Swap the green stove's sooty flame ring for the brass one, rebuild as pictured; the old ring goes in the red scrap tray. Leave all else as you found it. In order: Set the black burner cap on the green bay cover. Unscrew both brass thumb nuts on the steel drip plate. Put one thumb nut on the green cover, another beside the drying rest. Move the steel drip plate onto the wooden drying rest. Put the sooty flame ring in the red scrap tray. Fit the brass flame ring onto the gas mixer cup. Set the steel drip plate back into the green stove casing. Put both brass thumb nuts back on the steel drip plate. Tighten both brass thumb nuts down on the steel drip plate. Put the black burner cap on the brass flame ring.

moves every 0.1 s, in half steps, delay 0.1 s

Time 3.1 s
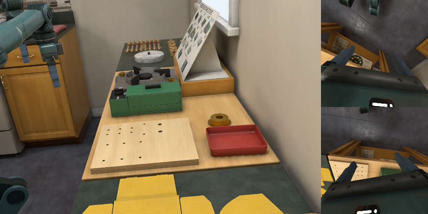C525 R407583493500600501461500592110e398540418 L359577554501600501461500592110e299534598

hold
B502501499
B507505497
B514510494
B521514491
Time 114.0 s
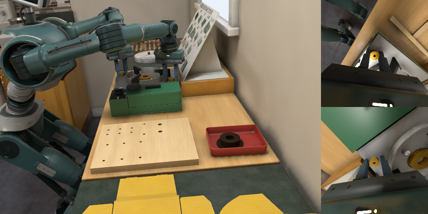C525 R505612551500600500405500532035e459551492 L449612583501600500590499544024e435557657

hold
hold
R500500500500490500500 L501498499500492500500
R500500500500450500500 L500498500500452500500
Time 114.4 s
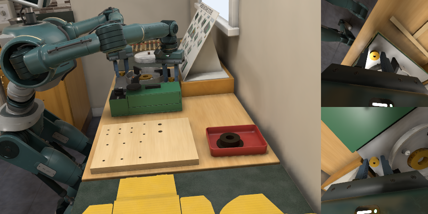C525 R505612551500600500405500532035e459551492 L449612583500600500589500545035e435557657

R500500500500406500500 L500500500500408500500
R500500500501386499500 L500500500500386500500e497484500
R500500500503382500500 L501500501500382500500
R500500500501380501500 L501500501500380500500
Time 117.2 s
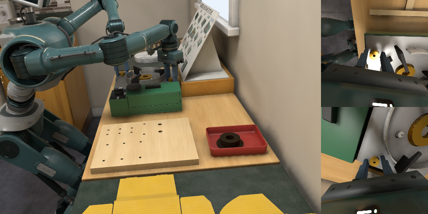C525 R505612551500600500433500575035e460560490 L449612583500600500599500488035e430533652

hold
R500500500500500500465 L499500501500500500465
hold
L500500500
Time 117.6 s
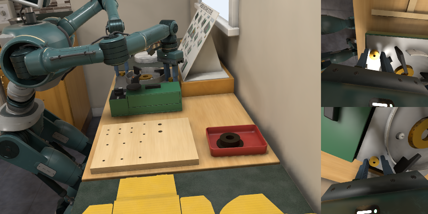C525 R505612551500600500433500574028e460560490 L449612583500600500599499488026e429533652

hold
R500500500500510500500 L500500500501508501500
R500500500500550500500 L500500500500550500500
R500502500500594500500 L500500500499594501500
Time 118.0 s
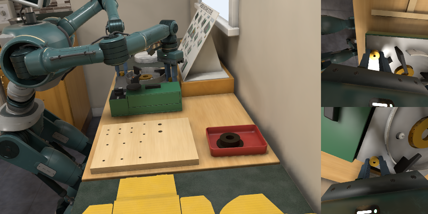C525 R505612551500600500438500579025e460560490 L449612583500600500598500482025e430534652

R500502500500614500500 L500500500499614501500e506520508
R500502500500618500500 L500500500500618500500
R500502500500620500500 L500500500500618500500
R499502501500620500500 L499500501499618501500
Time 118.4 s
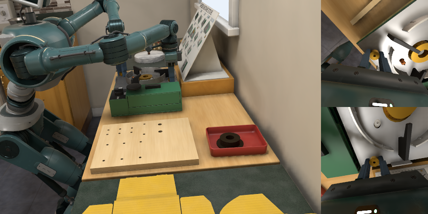C525 R505612551500600500517500599025e460560490 L449612583500600500553500415025e431539654

R499502501500620500500e499490501 L499500501499618501500e504520507
R499502501500620500500 L499500501499620501500
R499502501500620500500 L500502500500620500500
R500502503499620499500 L500502500499620501500
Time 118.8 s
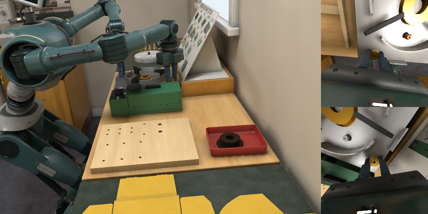C525 R505612551500600500587500549025e460558490 L449612583500600500468500405024e432544656

R500502503497620500500 L500502500499618501500e503518506
R500502503500620500500 L500502500499618501500
R500502503500620500500 L500502500499618501500
R502502504500620500500 L500502500499618501500e502514504
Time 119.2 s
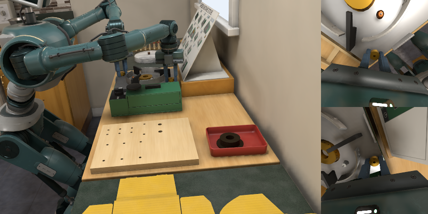C525 R504612550500600500597500474025e460558490 L449612583501600501411501454024e433547656

R503502503500620500500 L500502500497620503500
R503502503499620499500e497486503 L500502500499620504500
R503502503499620499500 L500502500500618503500
R503502503499622499500 L500502500500618503500
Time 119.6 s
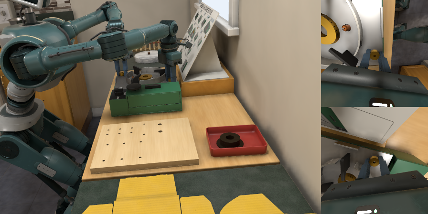C525 R504612551499600500530500405025e459555490 L449612583501600500413501549024e434551657

R503502503499622499500 L500502500500620503500e503510500
R503502500499620499500 L500502500500620503500
R503502500499620499500 L500502500499618501500
R503502500499620499500 L500502500499618501500
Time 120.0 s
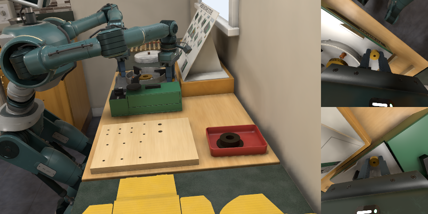C525 R504612551500600501445500417025e459554491 L449612583500600500482500598024e434554657

R503502500497620500500 L500502500499620501500e501512501
R501502499497620500500 L500502500499620501500
R501502499497620500500 L500502500499618501500
R501502499499612501500 L500502500499610501500e501508499
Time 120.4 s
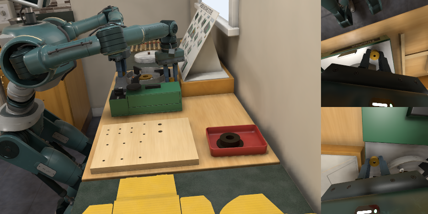C525 R505612551500600501401500490025e459552491 L449612583501600500564500577024e435557657

R501502499499572501500 L500502500499570501500
L500502500500526500500
hold
R499502499
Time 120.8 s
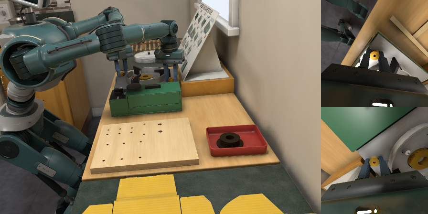C525 R505612551500600500405500532025e459551492 L449612583501600500590499544024e435557657

hold
R499502499500500500510 L500502500501500501511
hold
hold
hold
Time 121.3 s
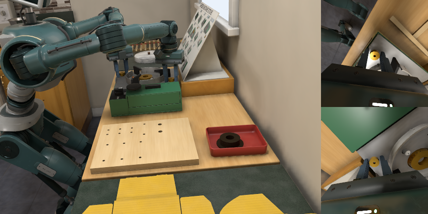C525 R505613551500600500405500532035e459551491 L449612583500600501590500543035e435557657

R501500501500492500500 L500500500500492500500
R501500501500450500500 L500500500500450500500
R500500500500406500500 L501500501500406500500
R499500499501386501500 L501500501500386500500
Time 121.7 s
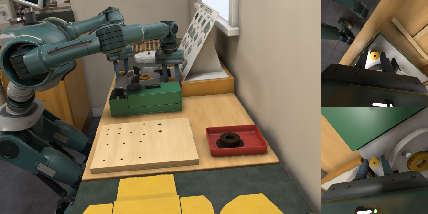C525 R505613551500600500400500508035e459552491 L449612583500600500577500564035e435557657

R499500499501380501500 L500500500501382499500e497486503
R500500500500380500500 L499500501501382499500
R500500500500380500500 L500500500501382499500
R500500500500380500500 L500500500500380500500e497486500
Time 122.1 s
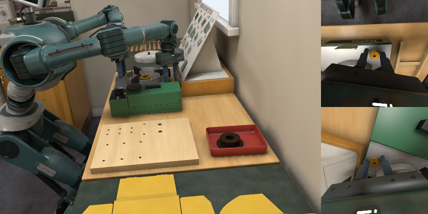C525 R504613551500600500430500429035e459555491 L449612583500600500501500600035e434554657

R500500500500380500500 L500500500500380500500
R500500500500380500500 L500500503501382499500
R500500500501380501500 L499502501501382499500e497484497
R501500499501380501500 L500500500500382500500
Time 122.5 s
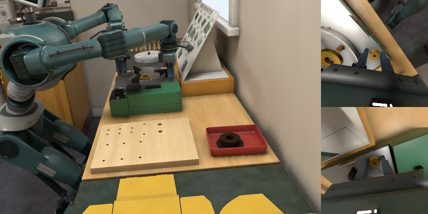C525 R504613551500600499511499401035e459556490 L449612583500600500424500564035e434551657

R501500499503380500500e500500497 L500500500500380500500
R501502501501380499500 L500500500501380499500
R501500501500380500500 L499500499501382499500e497480494
R500500500500380500500 L500500500500382500500
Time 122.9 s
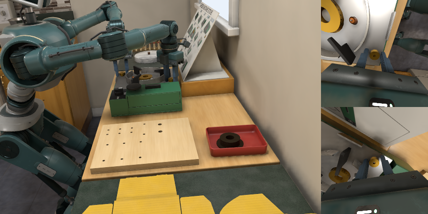C525 R505613551500600500584500446035e460557490 L449612583500600500402500482035e433548656

R500500500500380500500 L500500500500382500500
R500500500501380501500 L500500500500382500500
R501500501501380501500 L499500499501382499500e497478492
R503500500500380500500 L500500500503380500500
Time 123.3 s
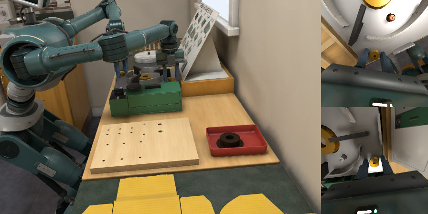C525 R505613551500600500598500521035e460558490 L449612583500600500442500419035e432545656

R500500500500380500500 L500500500501380501500
R499500501500380500500 L500500500500382500500e494478495
R500500500500380500500 L501500499501382499500
R500500500500380500500 L500500497501382499500
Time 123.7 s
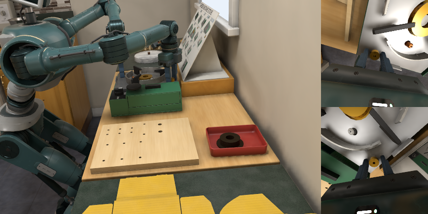C525 R505613551500600500535500594035e460560490 L449612583500600500536500407035e431539654

R500500500501380501500 L501500499500382500500
R499500501501380501500 L500500500500382500500e493474490
R500500500500390500500 L501500501500388500500
R500500500500430500500 L500500500500430500500
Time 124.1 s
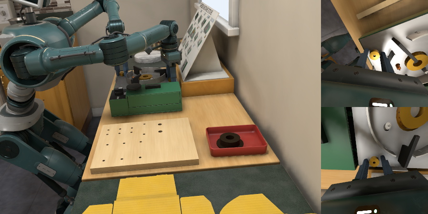C525 R505613551500600500450500587035e460561490 L449613583500600500594500467035e430534652

R500500500500474500500 L500500500501474501500
R500500500500496500500
L500500500500500500500
hold
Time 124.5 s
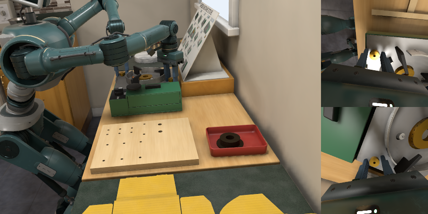C525 R505613551500600500433500574035e460561490 L449612583500600500599500488035e430534652

R501500501500500500465 L500500500500500500465
hold
hold
hold
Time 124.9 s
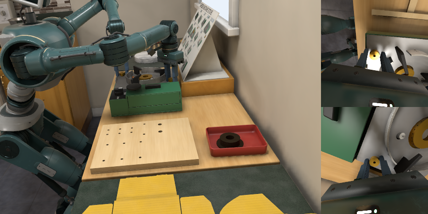C525 R505613551500600500433500574026e460561490 L449612583500600500599500488035e430534652

hold
hold
R500500500500504500500 L500500500500504500500
R500500500500540500500 L500500500500540500500
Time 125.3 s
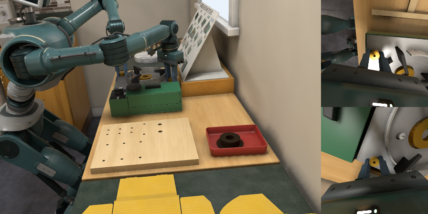C525 R505613551500600500433500574025e460561490 L449612583500600500599500488025e430534652

R500500500499586499500 L500500500499586499500
R500500500499612499500e500490503 L500500500497612500500
R500500500500620500500 L499500501499618501500
R500500500500620500500 L500500500500618500500e506518505
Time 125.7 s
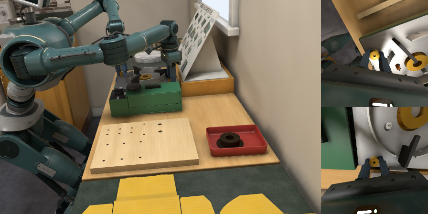C525 R505613551500600500491500600025e460560490 L449613583500600500573500431025e431539654

R500500500499620501500 L500500500500618500500
R499500501499620501500 L500500500499620501500
R499500501499620499500 L500500500499620501500
R499502501499620499500 L500502500499618501500e503516506
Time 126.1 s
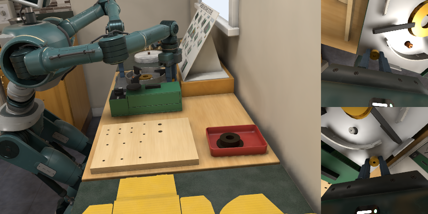C525 R505613551500600500571500570025e460559490 L449613583500600500494500400024e432544655

R500502503500620500500 L500502500497618500500
R500502503500620500500 L500502500497618500500
R500502503500620500500 L500502500499620501500
R502502504500620500500e499488501 L500502500499620501500e503514503
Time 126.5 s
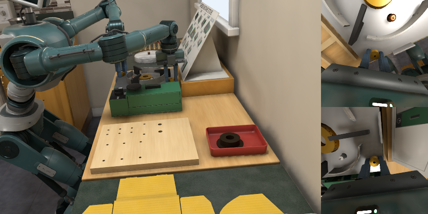C525 R504613550500600500600500500025e460558490 L449613583500600500426500432024e433546656

R502502504500620500500 L500502500499618501500
R503502503500620500500 L500502500499618501500
R503502503499620499500 L500502500499620501500
R503502503499620499500 L500502500500620503500e503514503
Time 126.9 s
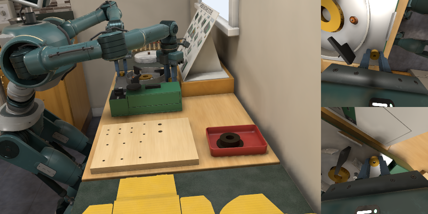C525 R504613551499600500554500416025e459556490 L449613583501600500403501524024e434551657

R503502503499620499500 L500502500500618503500
R504502501499622499500 L500502500500618503500
R504502501499620499500 L500502500500618503500e503512500
R503502500499620499500 L500502500500620503500
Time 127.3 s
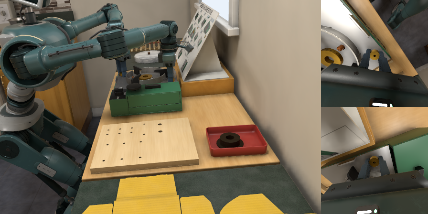C525 R504613551499600501480500402025e459555490 L449613583501600500447501585024e434553657

R503502500497620500500 L500502500500620503500
R503502500497620500500 L500502500500618503500
R503502500497622500500 L499502501500618503500e503510497
R501502499499622501500 L499502501501620501500
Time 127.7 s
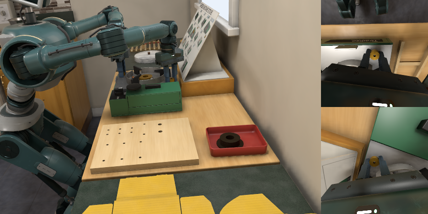C525 R504613551500600500407500464025e459553491 L449613583501600500541500591024e435556657

R501502499499618501500e497484506 L499502501501616501500
R501502499499580501500 L499502501501580501500
R499502499499534501500 L499502501501534501500
hold
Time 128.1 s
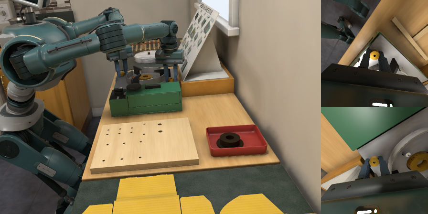C525 R505613551501600500404500529025e459551492 L449613583501600500589500546024e435558657

R499502499
R499502499499500501510 L499502501501500501511
hold
hold
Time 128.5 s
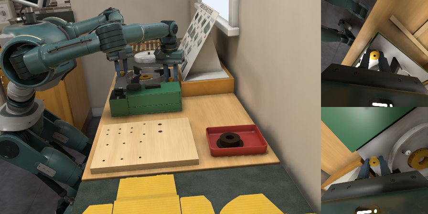C525 R504613551500600500406500533035e459551492 L449613583501600500590499543031e435558657

R501502499500498500500 L501502501500498500500
R501502499500496500500 L503502500500496500500
R501502499500464500500 L503502500500462500500
R501502499501422501500 L501502501500418500500e497488500
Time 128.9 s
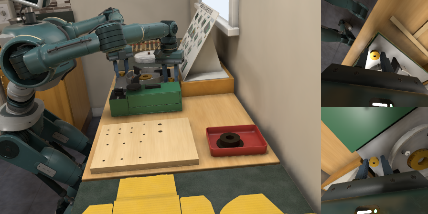C525 R504613551500600500404500529035e459551491 L449613583500600500589500546035e435558657

R499502501501398501500 L500502503500394500500
R499502501500392500500 L500502503501390501500
R500502503500392500500 L503502500500388500500
R500502503501392501500 L501502499501388499500e499484499
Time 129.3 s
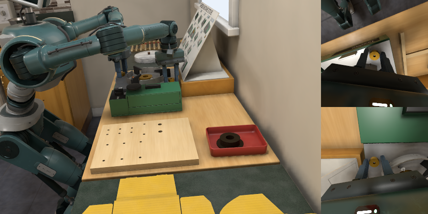C525 R504613551501600500406500466035e459553491 L449613583500600500542500591035e435556657

R500502500501392501500 L501502501501390499500
R499502499500392500500 L501502501500390500500
R500502500500392500500 L503502503500388500500
R500502503501392501500 L501502501500388500500e497484497
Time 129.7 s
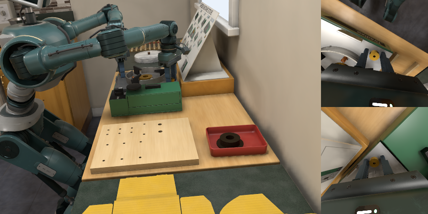C525 R504613551501600500467500405035e459555490 L449613583500600500453500588035e434553657

R500502500501392501500 L501502501501390501500
R501502499500392500500 L501502501503390500500
R503502500500392500500 L500502500503388500500
R503502500500392500500 L499502501500388500500
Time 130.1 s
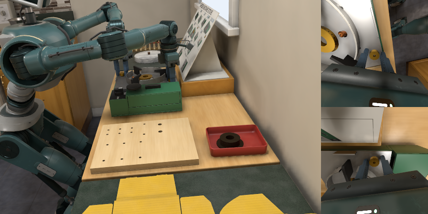C525 R504613551500600500545500411035e460557490 L449612583500600500403500526035e434550656

R501502501500392500500 L500504503500390500500e496484499
R501502501501392501500 L500502503503390500500
R501502501501392501500 L499502501501390501500
R501502501501396501500 L500502500500392500500
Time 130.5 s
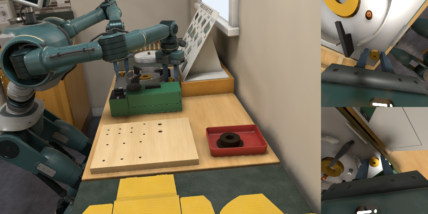C525 R505613551500600500592500460035e460558490 L449613583500600500410500457035e433547656

R500502503500428500500 L499502501500426500500
R500502503501468499500 L497502500501468501500
hold
R499502501501500501500 L500502500
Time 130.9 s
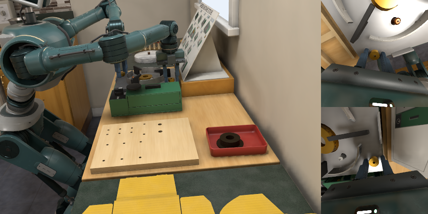C525 R505613551501600500599499512035e460559490 L449613583500600500446500416035e433546656

R500502500500502503493 L500502500500502500493
hold
R500502500500500500493 L500502500500502500493
R500502500500500500493 L501502501500500500493
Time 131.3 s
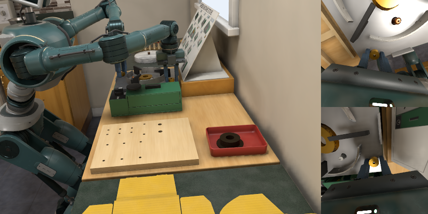C525 R504613551500600500599500512026e460559490 L449613583500600500445500416027e433546656

hold
R501502501500500500493
L500502500500502500493
R503502500500528500500 L500502500500530500504
R503502500500570500500e499490501 L500502500499574501500e501506501
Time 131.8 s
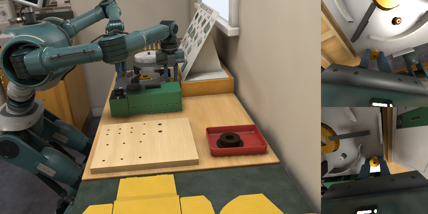C525 R504613551500600500600500505025e460559490 L449613583500600500439500421026e433546656

R500502500499598499500 L500502500499604501500
R500502500499606499500 L500502500499612501500
R500502500500606500500 L500504500499612501500
R500502500500606500500 L501504499499612501500e503514503
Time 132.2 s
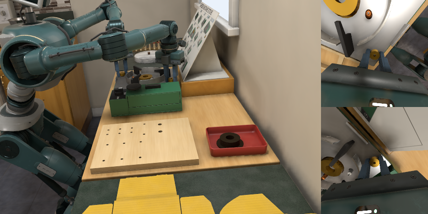C525 R504613551500600500577500436025e460557490 L449613584501600500401501486026e433549657

R500502500500608500500 L501504499499614501500
R500502500499606501500 L500504500499614501500
R500502500499606501500 L499504499500614503500
R500504500499606501500 L499504499500614503500e504514498
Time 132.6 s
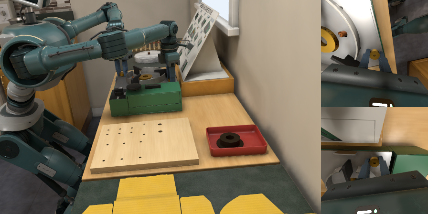C525 R505613551500600500519500402025e459556490 L449613583501600500417501555026e434551657

R500504500500606500500 L499504499500614503500
R500504500499606499500 L499504499500614503500
R499504501497604500500 L499504499500614503500e504512498
R499504501499604501500 L499504499500612503500
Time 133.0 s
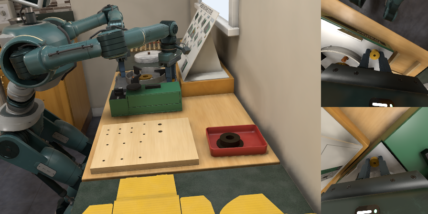C525 R505613551500600500436500423024e459555490 L450613583501600500495500600026e434554657

R499504501499578501500 L497504500501584501500
R499504501499538501500 L497504500501540501500
hold
L499504501500504500500
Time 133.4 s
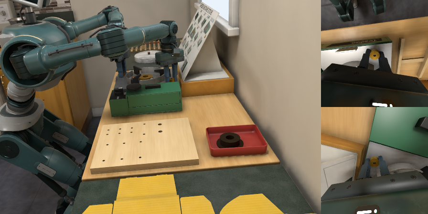C525 R505613551500600500414500450024e459554491 L450613583501600500531500595026e435556657

hold
hold
R499504501500518500500e500490506
R499504501500546500500
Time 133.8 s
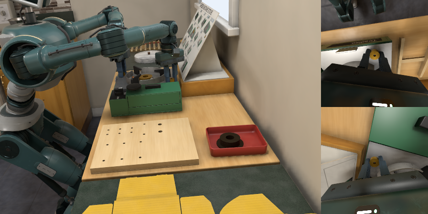C525 R505613551501600500411501453024e459553491 L450613583501600500532500595026e435556657

R500504500499548501500
R500504500499526501500
hold
R501504499500504500500
